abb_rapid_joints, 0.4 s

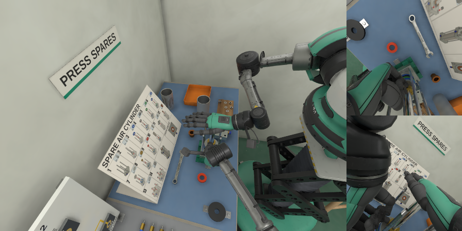R joints 77 18 -92 118 7 -99 94, 460 65 154, 45 2 -89, 89 0 45, 30, tips 55 104 74, 27 143 97, 4 153 101, -18 144 98, -40 123 85. L joints 53 57 -59 117 82 -69 148, 434 77 98, 11 -90 -42, 5 -41 91, 0, tips 21 -44 80, 17 -50 125, 6 -44 75, -10 -40 66, -22 -39 60. Torso joints 261. Base. Camera 426 465 729, 25 -63 -74, -96 -26 -10
T_ROB_R: MoveAbsJ [77.1,17.7,-92.5,117.9,6.7,-99.1,94.4], vmax, fine, tool0;
T_ROB_R: g_MoveTo 29.8;
T_ROB_R: Set_thumb [55.5,103.6,74.0];
T_ROB_R: Set_index [26.8,143.3,96.9];
T_ROB_R: Set_middle [4.1,153.5,101.5];
T_ROB_R: Set_ring [-17.6,144.5,97.8];
T_ROB_R: Set_little [-39.8,122.8,85.2];
T_ROB_L: MoveAbsJ [52.9,56.9,-59.4,116.6,81.8,-68.8,147.6], vmax, fine, tool0;
T_ROB_L: g_MoveTo 0.0;
T_ROB_L: Set_thumb [20.8,-44.2,80.3];
T_ROB_L: Set_index [16.8,-50.2,125.1];
T_ROB_L: Set_middle [6.2,-43.5,74.6];
T_ROB_L: Set_ring [-10.2,-40.1,65.9];
T_ROB_L: Set_little [-22.1,-38.5,59.9];
Set_torso [261.4];
Set_base [0.0,0.0,0.0];

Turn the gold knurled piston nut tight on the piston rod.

T_ROB_R: MoveAbsJ [76.4,17.3,-94.3,117.2,4.7,-98.9,95.5], vmax, fine, tool0;
T_ROB_R: g_MoveTo 30.0;
T_ROB_R: Set_thumb [55.5,103.6,73.9];
T_ROB_R: Set_index [26.4,142.7,97.3];
T_ROB_R: Set_ring [-17.6,144.6,97.6];
T_ROB_R: Set_little [-39.8,122.9,85.0];
T_ROB_L: MoveAbsJ [52.7,57.8,-58.7,115.4,85.0,-69.4,142.1], vmax, fine, tool0;
T_ROB_L: Set_thumb [21.4,-44.6,80.1];
T_ROB_L: Set_index [17.8,-42.2,122.1];
T_ROB_L: Set_middle [6.2,-43.3,74.6];
T_ROB_L: Set_ring [-10.3,-40.1,66.4];
T_ROB_L: Set_little [-22.3,-38.5,60.1];
Set_base [0.0,0.1,0.0];
